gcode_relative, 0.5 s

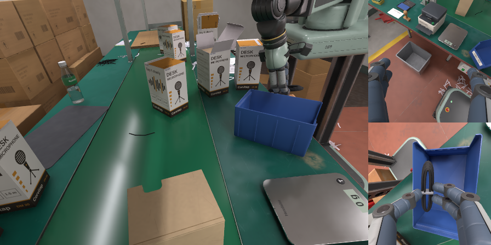R 296 -422 934, -8 38 -92, 80 -52 -29, 15, tips 0 -21 145, 12 13 146, -12 11 146. L 549 -16 1102, 35 -58 -74, -84 -54 2, 126, tips 0 75 145, 12 -74 147, -12 -74 147. Camera 848 -739 1210, -83 0 -56, 5 100 -8

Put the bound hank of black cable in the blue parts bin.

T1 G91 G1 X-19.6 Y-20.6 Z-36.6 A-2.4 B-1.1 C-1.1 S0.9
